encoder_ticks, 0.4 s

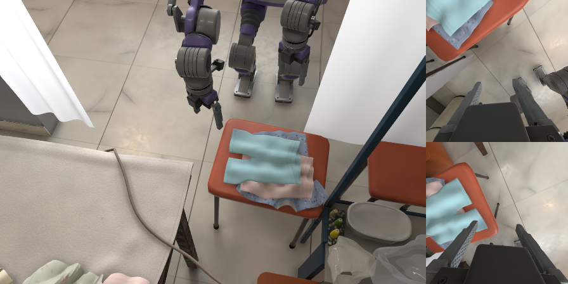R joints -1 43 101 5 79 31, 599 -147 542, -5 9 -99, -52 -85 -5, 80. L joints -15 19 124 -8 81 -15, 405 79 547, -5 9 -99, -52 -85 -5, 64. Torso joints 42. Camera 1170 3 1391, -50 -12 -86, -19 98 -3
2040,2539,3196,2105,2946,2400,80,1880,2259,3457,1956,2968,1874,64,42

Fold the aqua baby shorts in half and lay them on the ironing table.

2053,2590,3178,2147,2954,2573,80,1861,2379,3385,1914,2986,1706,57,42
